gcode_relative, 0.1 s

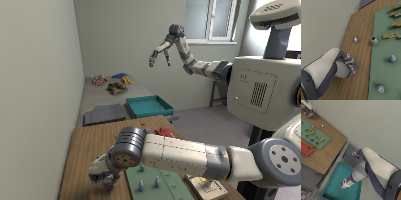R 349 -454 332, 0 0 -100, 100 0 0, 96, tips 15 -12 123, 21 106 124, 4 106 125, -13 107 122, -28 104 102. L 732 46 35, 0 0 -100, -59 80 0, 6, tips 15 -36 124, 24 -56 125, 6 -58 125, -10 -40 63, -21 -39 57. Base. Camera 740 439 457, -32 -88 -35, -94 34 0

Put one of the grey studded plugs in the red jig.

T2 G91 G1 X-5.7 Y-0.6 Z14.8 A0.0 B0.0 C-0.8 S0.0
